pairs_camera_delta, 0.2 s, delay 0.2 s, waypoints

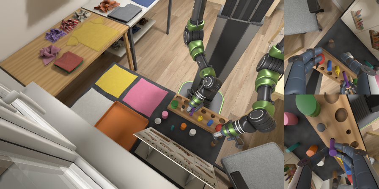R 316 97 967, 8 54 84, 86 -46 22, 9, tips 0 -13 145, 12 15 146, -12 13 147. L 422 225 812, 6 52 85, -100 7 3, 47, tips 0 33 146, 12 -32 146, -12 -32 147. Base. Camera 1000, -7 -52 -85

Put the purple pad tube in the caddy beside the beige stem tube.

R: position x=+0 y=+2 z=+4 grip=-9 thumb thumb_x=+0 thumb_y=+7 thumb_z=-3 index index_x=+0 index_y=-6 index_z=-2 middle middle_x=+0 middle_y=-7 middle_z=-2 | L: position x=+0 y=+0 z=+1 rotation rx=-0.1 ry=-0.2 rz=-0.5 grip=-1 thumb thumb_x=+0 thumb_y=+0 thumb_z=+0 index index_x=+0 index_y=+0 index_z=+0 middle middle_x=+0 middle_y=+0 middle_z=+0 | base forward=+0 left=+0 turn_left=+0.0
